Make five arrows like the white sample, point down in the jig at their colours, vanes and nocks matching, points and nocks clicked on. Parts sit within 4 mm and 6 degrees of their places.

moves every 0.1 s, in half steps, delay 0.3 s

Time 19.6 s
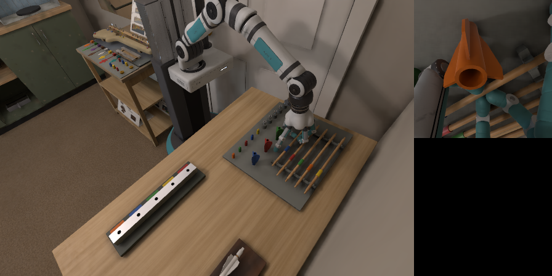C550 R570676386513598488571483431008t500488632i603467637m507509633r493510632l397467637e501572464

R496490499m500501500r500501500
R494486498m501501500r499501500
R493472493t500499500m501502500r499502500
R493456493t500495500i504499497m503504500r497504500l496499497
R493440499500502500500i506498495m503504500r497504500l494498495
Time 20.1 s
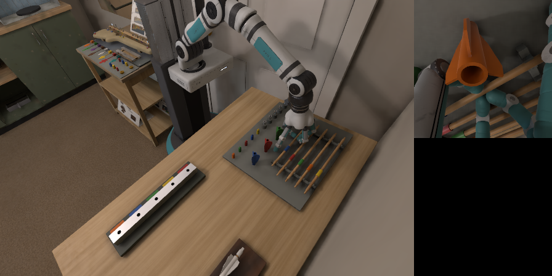C550 R570674386513598488571483431009t500487632i605466636m507510633r493510633l395466636e501571465

R495432512500504500500t500499500m501501500r499501500
R502432537504508501500t500498500i504499496m502502500r498502500l496499496
R505444563506514502500t500498500i503499497m501502500r499502500l497499497
R507462589509518505500i503499497l497499497
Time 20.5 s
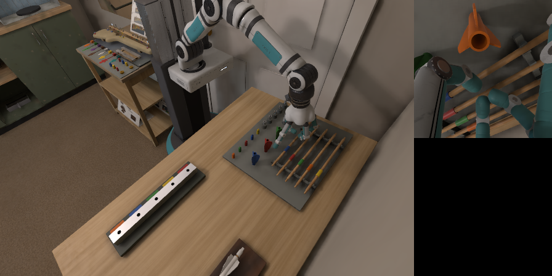C550 R569664385513598488570483431017t500483632i608465633m510513633r490513632l392465633e498568467

R505480609510520506500
R500496618512520508500
R494506621512520508500i504499496l496499496
R494514615509518508500l497499497
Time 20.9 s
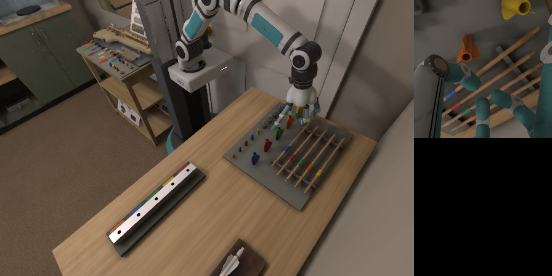C550 R570654401509599491562488423021t500481632i610464632m511515633r489515632l390464632e496560477

R493518604507516507500i503499497
R493524580506512505500l497499497
R495530554504508504500i503499497
R496526526
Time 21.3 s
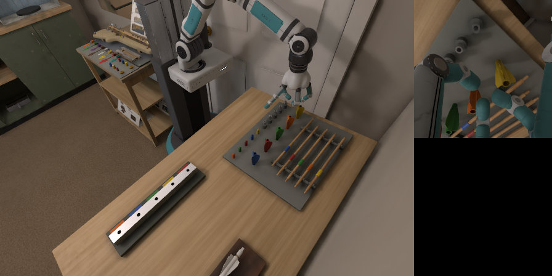C550 R569656426503600497551496414022t500481632i611464631m511515633r489515633l389464631e493554487

R498520509
R497510500503500500500
hold
R497496500500500500500
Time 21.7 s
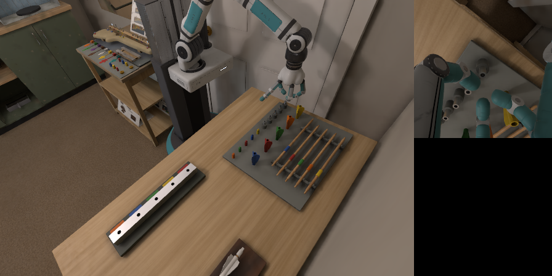C550 R569662436500600499546499411022t500481632i612464630m511515633r489515633l388464630e494554489

hold
hold
R497504500
R497512500
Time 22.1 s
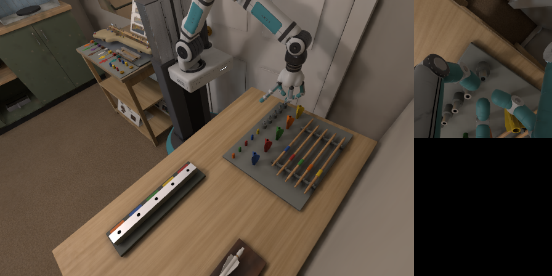C550 R569663436500600500546500411022t500481632i612464630m511515633r489515633l388464630e494554489

R497520500
R497526503
R497528503
R496524502
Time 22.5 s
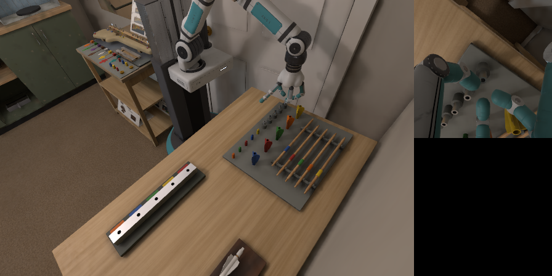C550 R569665436500600500546500411022t500481632i612464630m511515633r489515633l388464630e495555488

R497516500
R499508499t500501500i501500499m499498500r501499500l499500499
Rt500504500m497496500r503496500
R497500500m497496500
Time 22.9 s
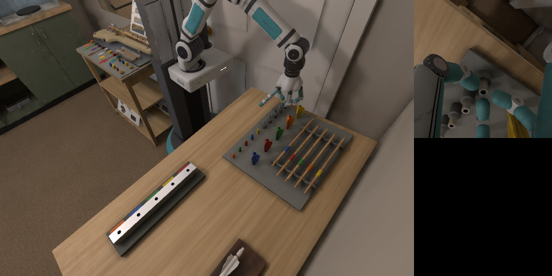C550 R568671436500600500546500411022t500481632i612464630m511515633r489515633l388464630e497556487

R497500500t500504501i502499498m497496500r503496500
Rt500504501m497495500r503496500
Rt500505500m497496500r503496500
Rt500505500m497495500r503496500
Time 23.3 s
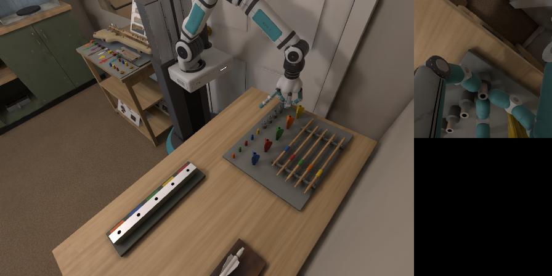C550 R568672436500600500546500411014t500485632i611464631m509512633r491512633l389464631e497557487

R497496500t500501499m499499499r501499499
R497490500t500503497i499500501m498497497r502498497l499500499
R496480502t500504496i496501504m497497496r502497496l503501502
R486466504501498499500t500504497i494502505m498497497l505501504
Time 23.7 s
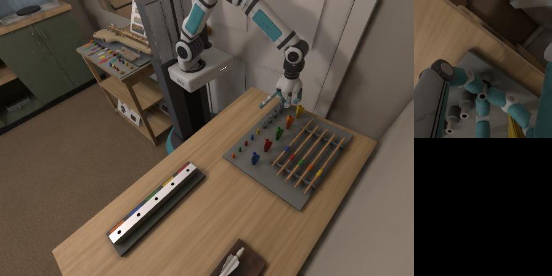C550 R569672436500600500546500411007t500488634i612464630m507509634r493510634l389464631e497557487

R472458504501492499500i494502505r501498498l504501504
R444464509500484500500t500503497i495502504
R420476517501478501500i494502504m498498498
R404494524501472501500l501500501
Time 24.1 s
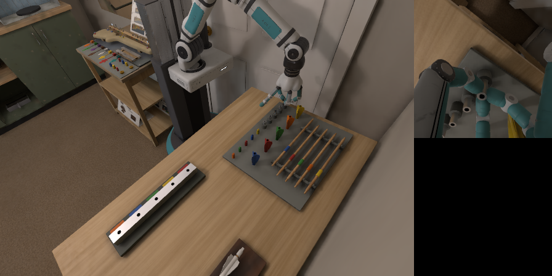C550 R567667437500600500548500412007t500488633i607465634m507509633r493509632l395466636e493554489

R400512526500468500500i495502503l503501502
R415530523500472500500t500502499i495502503l503501502
R440538516500482500500l501500500
R468540509500490500500l501501501
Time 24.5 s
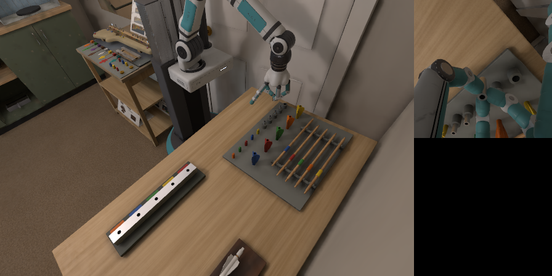C550 R550664441500600500563500422007t500488632i601467638m506509633r493509632l396466637e480547496

R488536505l502501501
R496524502
R497512500
R496504499t500503498l502501501
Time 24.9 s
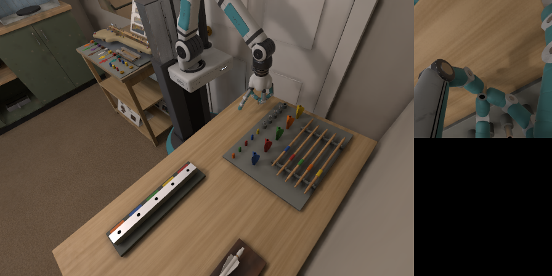C550 R539672444501600500572500431007t500488633i597469641m506509633r493509632l398467638e479547496

R493502496
R490502491
R488502489
R487502491
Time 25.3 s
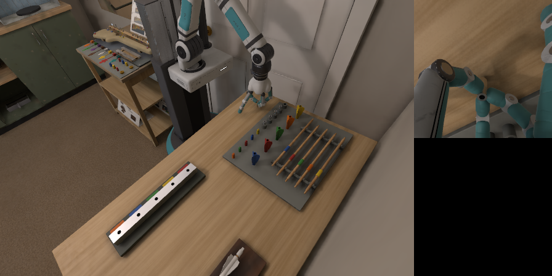C550 R539675444501600500572500431007t500488633i597469641m506509633r493509632l402468640e479547495

R490504494t500502499m498499499r502499499
Rt500501500m499500500r501499500
R496502499t500500499m500500501r500500499
Rt500499500m500501501r500500499
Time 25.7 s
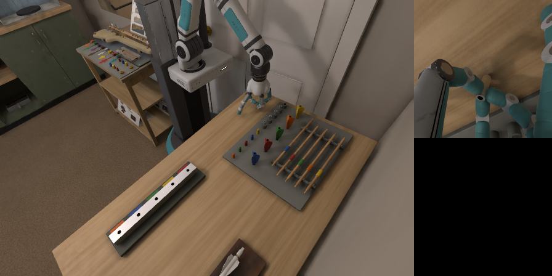C550 R537675442501600500572500431008t500488633i597469641m507508632r492510633l402469640e479547495

Rm501501501r500501499
Rt500499499m501502500r500501499
Rt500497499m502503500r498503499
Rt500492499i505498497m505507500r496506499l495498497
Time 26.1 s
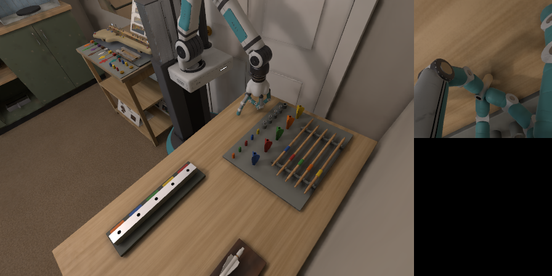C550 R536676441501600500572500431010t500486633i597469641m507509632r492511633l402469640e479548494

Rt500494500i510497493r496505500l490497493
Ri511496492l489496492
Ri510497492l490497492
R491496495i507498494m500501500l494498494
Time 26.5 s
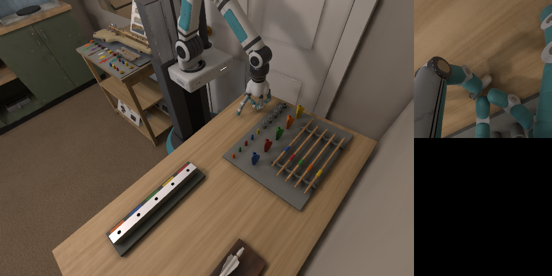C550 R536676441500600500572500431019t500482632i599468640m510513632r490514632l400468639e479548494

R487494488i505498496l496498496
R479490481
R473488476
R476490479
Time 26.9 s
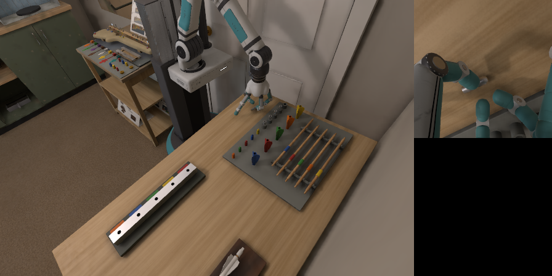C550 R536676440500600500572500431025t500480632i610464631m512516632r488516632l390464631e479547494

R482492484
R491496492
hold
hold
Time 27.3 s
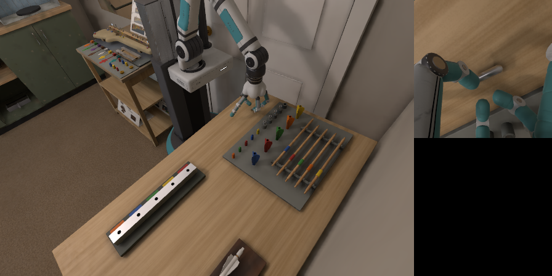C550 R531674436501600501572500431025t500480632i613463629m512516632r488516632l387463629e477547494

R497498500
Rt500501500m499499500r501499500
R502502507499504501500l500500501
R508508512497510503500t500502499i497501502m499498499r501498499l503501503
R512516519497514503500t500500501i500500499m500500501r500501500l500501500
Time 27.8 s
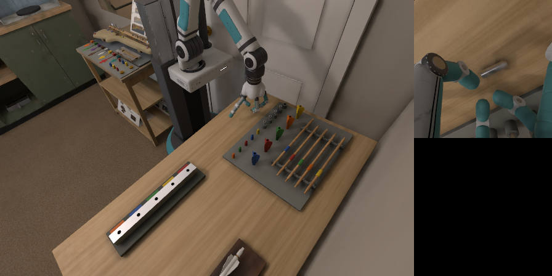C550 R531673435500600500572500431025t500480632i612463630m512516632r488516632l387463629e477547494

R515520522496516504500t500502499i500501500m499499499r501499499l501501501
R511522515497512503500t500500501i503499498m500500501r500500501l497499497
R505522507l498499498
R499518501r500500501l496498496
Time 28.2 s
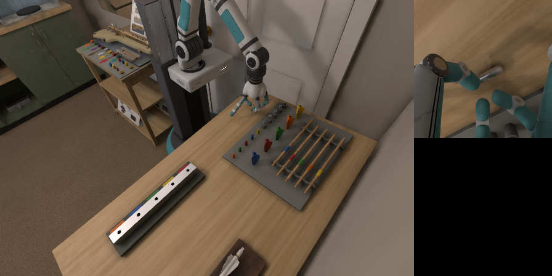C550 R533676438498600499566500425023t500481632i610464631m511515632r489516632l391465633e479548494

R499510501
hold
Rl497499497
hold
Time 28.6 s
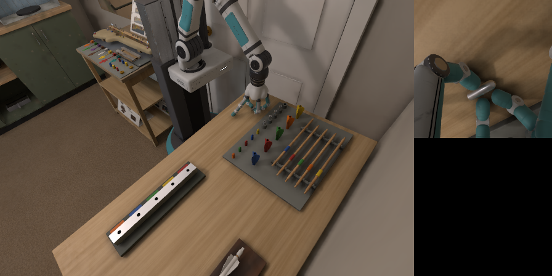C550 R534681440497600498563500423022t500481633i613463629m511515633r489515633l390464632e482549492

hold
R497500500
R497502500
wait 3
R497498500t500502500m500499500r501499500
Rt500505500m497496500r503496500
hold
Rt500505500m497496500r503496500l498500498
Rt500505500m497496500r503496500
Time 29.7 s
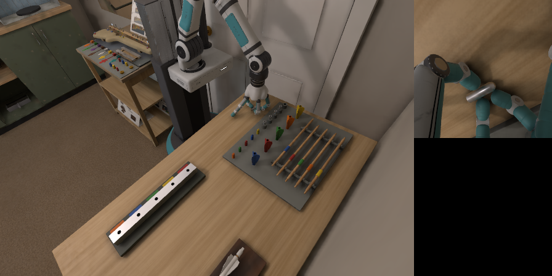C550 R534681440497600498563500423021t500482633i613463629m511515632r489515633l389464631e482549492

Rt500501500m499498500r503496500
Rt500501499m500499499r501499499l498499498
Rt500503497i497501503m499498497r501498497l500499500
Ri494502505l502501502
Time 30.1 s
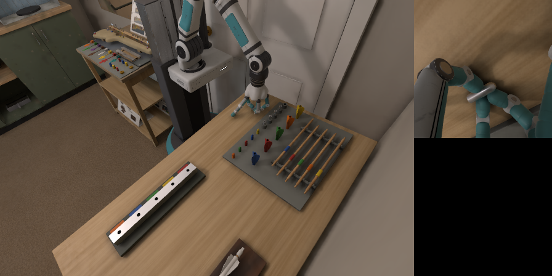C550 R534681440497600498563500423011t500487633i613463629m508511633r492511633l389464631e482549492

Ri494502505m498498499l504501503
Ri494502505r501498499l505502504
Ri494502505
Ri494502505l505502504
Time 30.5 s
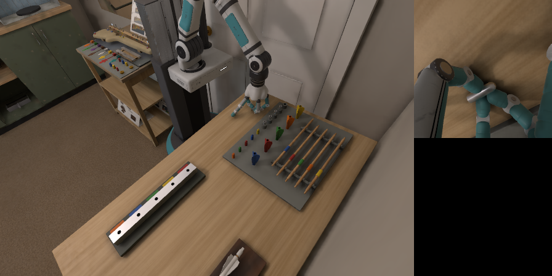C550 R534681440497600498563500423010t500487633i611464631m508511632r492511632l390464632e482549492

Rl505502504
R497492500
R499484499i494502505l502501501
R511470497499498501500i494502505m499498498
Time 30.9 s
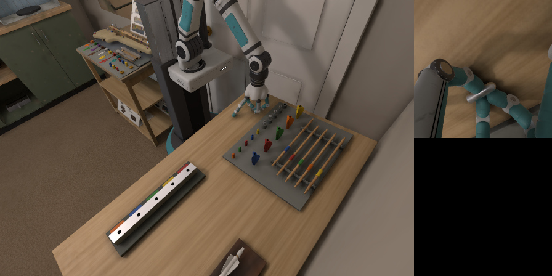C550 R534681440498600499563500423010t500487633i610464632m507511633r492511633l396466637e482549492

R528456493500496503500i495502504
R554448487502492504500i497501502l501500500
R578444481500490506500i499500500
R598444477500488506500t500503499l500499500
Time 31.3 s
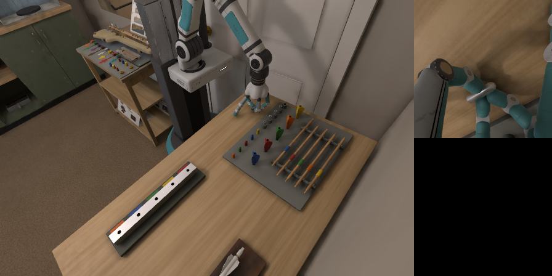C550 R536676439497600498564501423010t500487633i604466637m507511633r492511633l399468639e481548493

R607446472500488506500i500500499
R613452469499490501500
R614460468496490499500
R613474464494492495500
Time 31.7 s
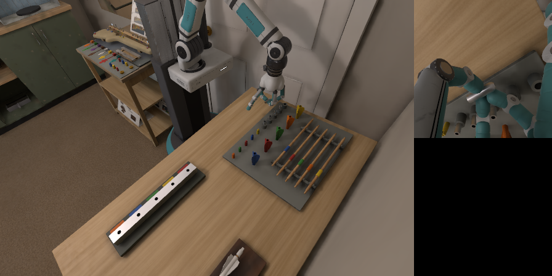C550 R554664435493600498570504429010t500487633i601467638m507511632r492511633l400467639e491553489

R609492458491494492500
R601516453494498489500
R588536450497502489500
R561554455498506490500
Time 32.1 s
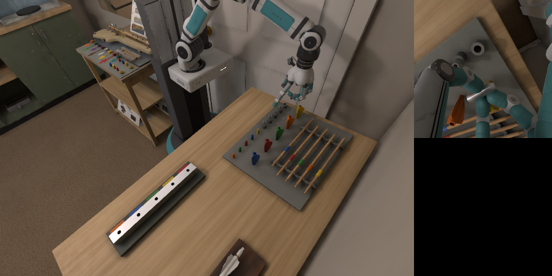C550 R580658427494600495574501433010t500487633i601467638m507511632r492511633l399467639e505563483

R538562467500506492500
R516556479501504493500t500503497m500497499r500499499l499500500
R501544487501504496500
R495526493
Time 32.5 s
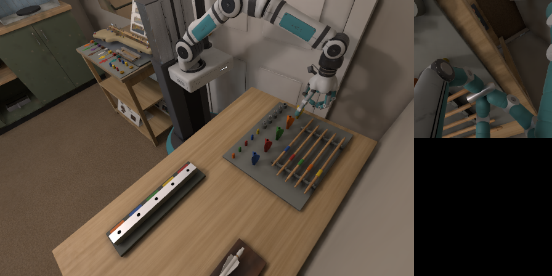C550 R597667418499600493573496432010t500487633i601467638m507511632r492511633l399467639e516577476

R494514498l498500498
Rl496499497
Rl497499498
Rl501500500
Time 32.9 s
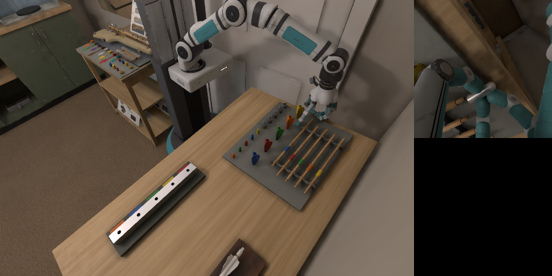C550 R598675415501600494571495430010t500487633i601467638m508510633r492511633l398466638e518580474

Rr501498500l499500499
hold
R496498499l502501501
R493500496
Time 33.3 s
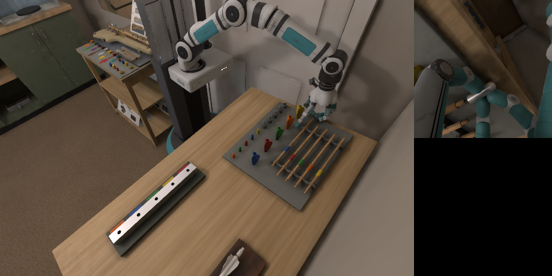C550 R598676415501600494571495430010t500487633i601467638m508510633r492511633l397466637e518579474

R491500495500498500500
R491498495
R491498495
R491498495
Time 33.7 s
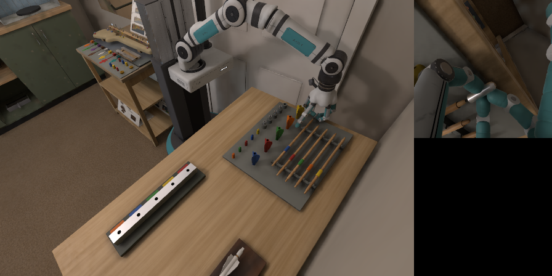C550 R597676414501600494572495431010t500487633i601467638m508510633r492511633l398467638e517579473

R493496496
R493494496
R493496496
R494498498
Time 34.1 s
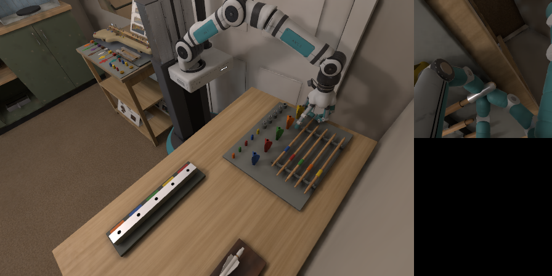C550 R596676413501600494572495431010t500487633i601467638m508510633r492511634l399467638e517579473

R496498499
hold
hold
hold
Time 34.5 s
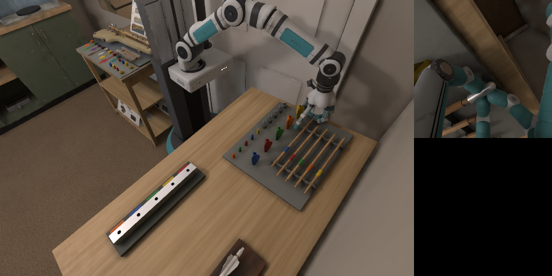C550 R595676413501600494572495431010t500487633i601467638m508510633r493511633l399467638e516579473

R500498503501500499500
R503498505m498498498r500497498
R505498507
R505498507
R502498504
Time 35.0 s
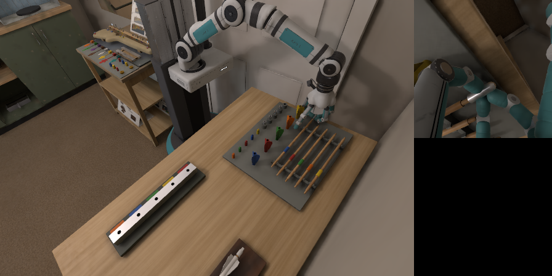C550 R596676413502600494572495431010t500487633i601467638m508510633r492511633l399467638e516579473

hold
hold
R497498497
R496500496500502500500
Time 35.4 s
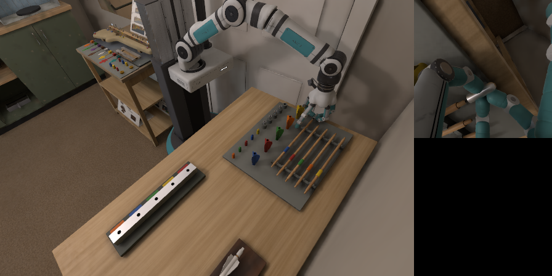C550 R597676414502600494572495431010t500487633i601467638m507511632r492510633l399467638e517579473

R494500495
R493498493
R493496493
R493496496
R493496499
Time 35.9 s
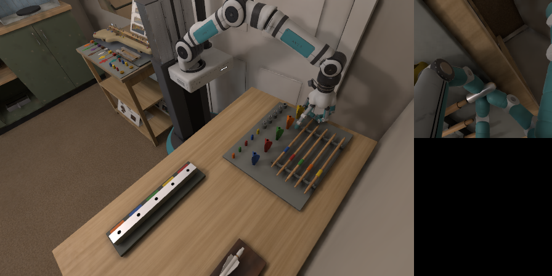C550 R596676413501600494571495430010t500487633i601467638m507511632r492510633l399467638e517579473

R493496499
R494496498
R496498496
hold
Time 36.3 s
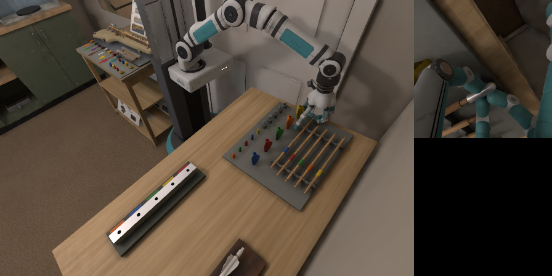C550 R595676412501600494571495430010t500487633i601467638m507511632r492510633l399467638e516579472

hold
R497498500
hold
hold
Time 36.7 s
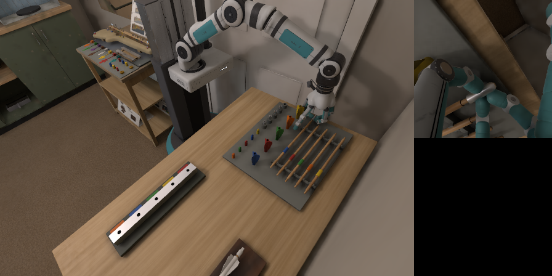C550 R595676412501600494571495430010t500487633i601467638m507511632r492510633l399467638e516579472

R496498499m500497499r501499499
R493498496
R491496495
R493496493
R493498493
R491498495
R496498499
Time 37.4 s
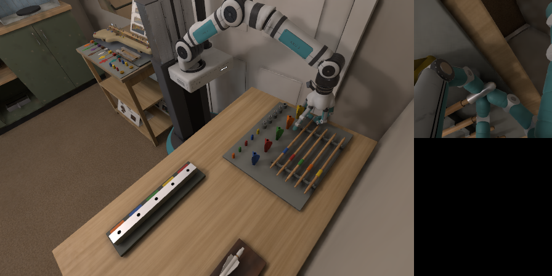C550 R594676411501600494571495430010t500487633i601467638m508510633r492511633l399467638e516579472

R500498503
R503498505
R503498505
hold
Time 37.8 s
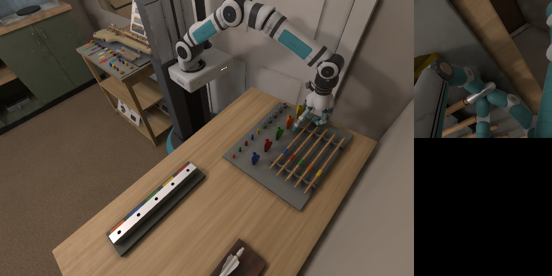C550 R593676410501600494571495430010t500487633i601467638m508510633r493511633l399467638e515579471

R499498501
hold
hold
R503496505
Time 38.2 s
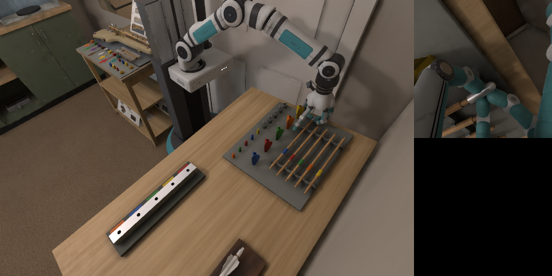C550 R594676411501600494571495430010t500487633i601467638m508510633r493511633l399467638e516579472

R506496511
R508498512
R508498509
R503498505
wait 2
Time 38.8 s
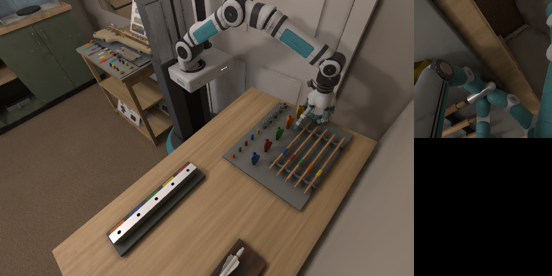C550 R596676413501600494571495430010t500487633i601467638m508510633r493511633l399467638e517579473

hold
R494498498501498499500
R493498493505498497500
R491496492507500495500
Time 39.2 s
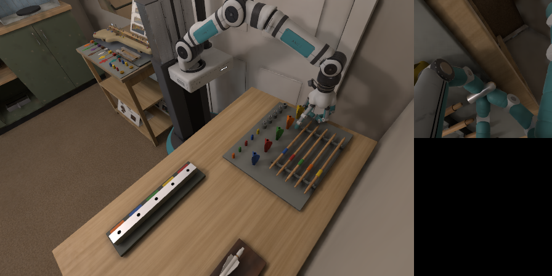C550 R596676413501600494571495430010t500487633i601467638m508510633r493511633l399467638e517579473

R493498493507500495500t500502499m498498498r500498499
hold
hold
hold
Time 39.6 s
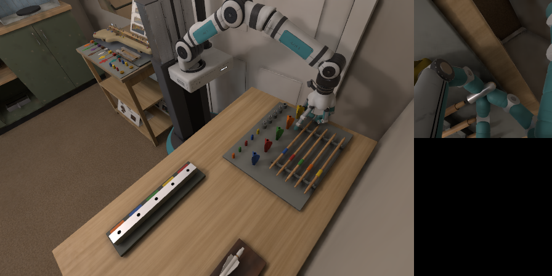C550 R595676412504600498572496431010t500487633i601467638m508510633r492511633l399467638e516579471

R496496499500502500500
R494496495
R493498493
R493498493
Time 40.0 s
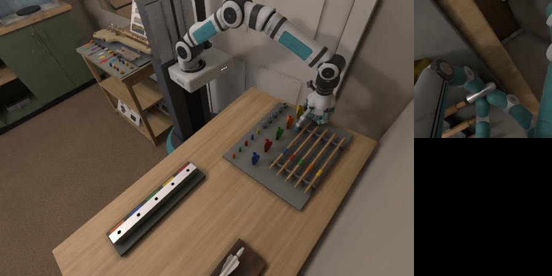C550 R595676412504600499572496430010t500487633i601467638m507511632r492511633l399467638e516580471

R493496496
R493496496
R493496496
R491496498
